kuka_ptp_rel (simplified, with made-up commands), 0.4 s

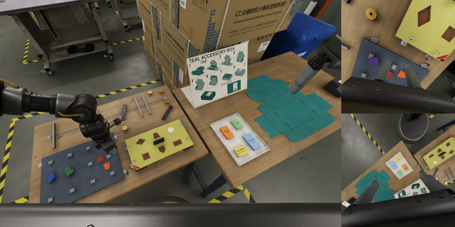R joints -14 141 27 128 -58 39 158, 383 -362 484, 0 0 -100, 0 100 0, 110. L joints 79 39 -118 112 -59 -21 -71, 404 278 66, 0 0 -100, -77 -64 0, 38. Torso joints 865. Base. Head 0 54. Camera 123 0 743, 58 0 -81, 0 -100 0

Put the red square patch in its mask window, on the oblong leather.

R: PTP_REL {A1 -0.20, A2 -0.04, A3 -0.12, A4 -0.20, A5 0.00, A6 -0.10, A7 -0.23}
L: PTP_REL {A1 -1.63, A2 9.66, A3 -3.16, A4 0.76, A5 6.09, A6 -2.09, A7 -21.02}
